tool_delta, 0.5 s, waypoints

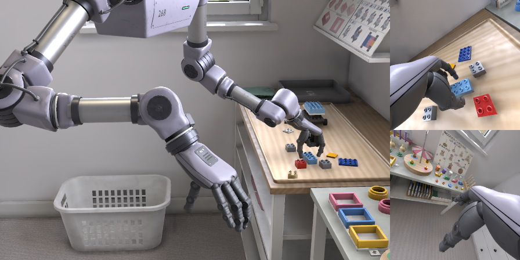R 35 477 872, 0 100 0, 89 0 -47, 96, tips 15 -12 123, 26 105 124, 5 106 125, -16 106 122, -40 102 103. L 394 699 1692, 0 100 0, -94 0 -34, 31, tips 15 -15 124, 23 -78 125, 5 -43 74, -11 -40 66, -27 -38 59. Base. Camera 732, 0 34 94, 100 1 0

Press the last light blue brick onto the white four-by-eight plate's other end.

R500500500 L500499466500500500501t500499500i500500500m500499499r500500500l500500500
